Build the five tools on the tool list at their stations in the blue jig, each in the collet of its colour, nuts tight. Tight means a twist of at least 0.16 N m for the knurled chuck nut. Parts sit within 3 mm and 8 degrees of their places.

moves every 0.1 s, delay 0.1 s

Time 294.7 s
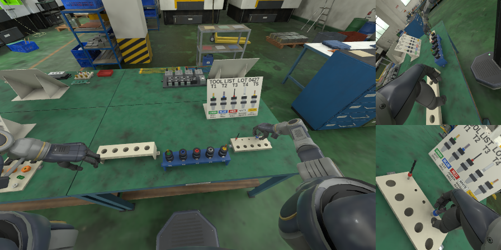C549 R615671371500600500450500587021t515529623i523565624m506565624r490540566l479539559e601598283 L398620300500600500406500467040t515481624i524426625m507426625r490460566l479461560e381595225

Rt499491503i501505502m500505502r500500501l500500501
hold
Rt499490502m500505502
Rt500496500r500500501
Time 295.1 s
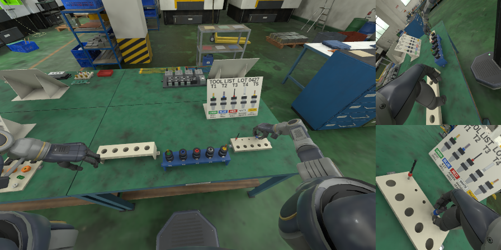C549 R615671371500600500450500587021t515530624i524566625m506566625r490540565l479539559e601598283 L398620300500600500406500467040t515481624i524426625m507426625r490460566l479461560e381595225

Rt500505500i500495500m500496500
Ri500494500m500495500
Rt500505500i500494500m500495500
Rt500504500i500494500m500495500
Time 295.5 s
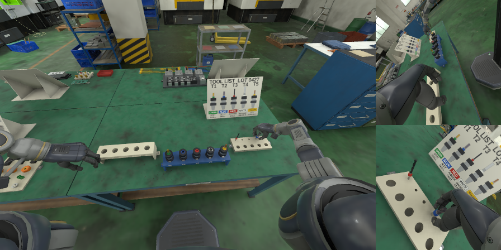C549 R615671371500600500450500587019t515530624i524564626m506565625r490540566l478540559e601598283 L398620300500600500406500467040t515481624i524426625m507426625r490460566l479461560e381595225

Rt500504500i500494500m500495500
Rt500504500i500494500m500495500
Rt500501499i499498499m500499499
Rt501505498i499497498m500498498r500500499
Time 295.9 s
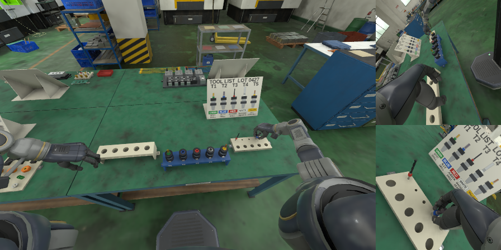C549 R615671371500600500450500587012t515533625i524558626m506560626r490540566l479540559e601598283 L398620300500600500406500467040t515481624i524426625m507426625r490460566l479461560e381595225

Rt501510497i499496498m500496498r500500497l500500498
R500499499t501513496i499495498m500495498l501500497
R500497499r500500497
R500489499t501511497i498494498r500500497l501501498
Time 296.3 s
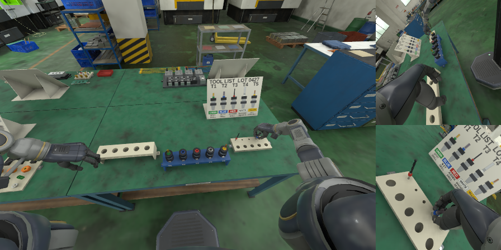C549 R615671371500600500450500587010t515534624i524558625m506560625r490540564l478540558e601598283 L398620300500600500406500467040t515481624i524426625m507426625r490460566l479461560e380595225

R497480498t501510497r500500497l501500498e510495490
R483474493501496500500r500500497l500500498e513498481
R467472487501491500500i499494498m499494498r500500497l500500498e512502477
R455471484500487500500
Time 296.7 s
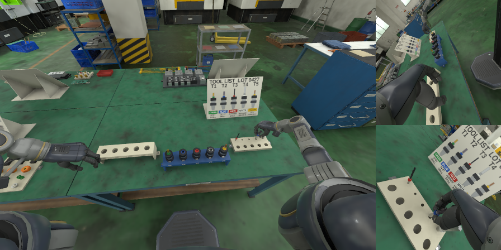C549 R612663370500600500448500585010t515534624i524558625m506560625r490540561l479540555e605597277 L398620300500600500406500467040t515481624i524426625m507426625r490460566l479461560e380595224

R449470482499485500500r500501497l500501498
R446473482500484500500
R445478481500484501500e502500493
R444482480499484501500r499501499l500501498e502499498
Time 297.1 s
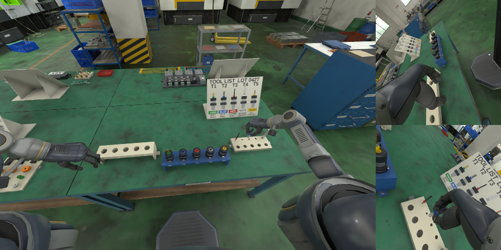C549 R590651363501600501431500572009t515534624i524557625m506559625r490541557l479541553e607599269 L398620301500600500406500467040t515481624i524426625m507426625r490460566l479461560e380595225

R444482480499484501500e500500502
R443482481500484501500e498500506
R443482481500485500500r500502499e497498510
R443483480500485500500e496497514
